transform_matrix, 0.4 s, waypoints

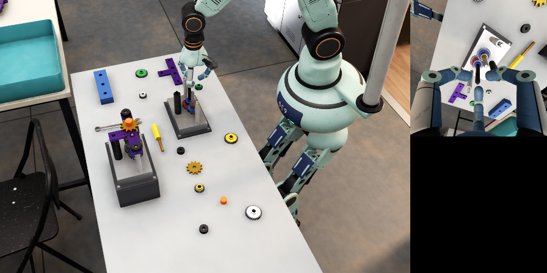R 378 -159 176, 1 0 -100, 98 -19 1, 28, tips 0 -22 133, 19 11 133, -19 11 133. Base. Camera 899 843 1147, -33 -58 -75, -87 49 1
matrix: 0.192 0.981 0.005 0.378 0.981 -0.192 -0.005 -0.159 -0.004 0.006 -1.000 0.176; gripper: 0.028; thumb: 0.000 -0.022 0.133; index: 0.019 0.011 0.133; middle: -0.019 0.011 0.133
base: 0.000 0.000 0.000

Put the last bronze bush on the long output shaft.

matrix: 0.192 0.981 0.001 0.324 0.981 -0.192 -0.004 -0.226 -0.004 0.002 -1.000 0.167; gripper: 0.029; middle: -0.018 0.011 0.133
